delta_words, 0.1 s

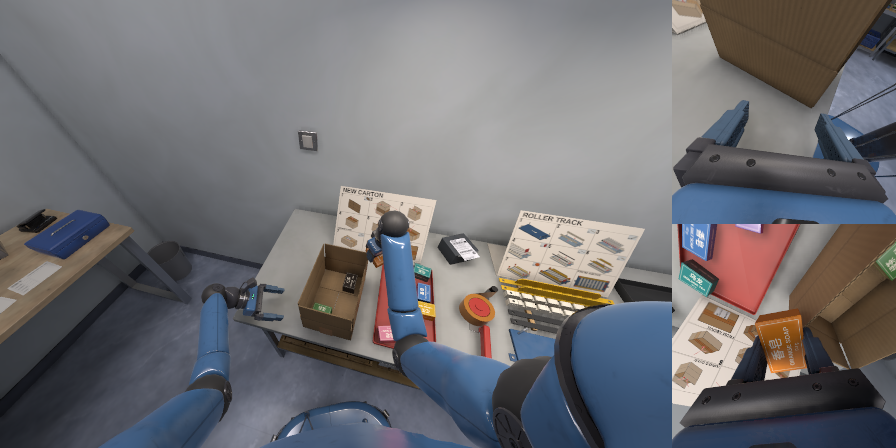R 145 640 473, -3 96 28, -89 10 -45, 49. L -209 806 368, 84 53 11, 13 0 -99, 94. Base. Camera 881, 0 72 70, 100 0 0

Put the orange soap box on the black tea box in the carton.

R left 45 up 1 tipnear 2 cw 18 tipleft 6 close 9 L right 0 B500500500
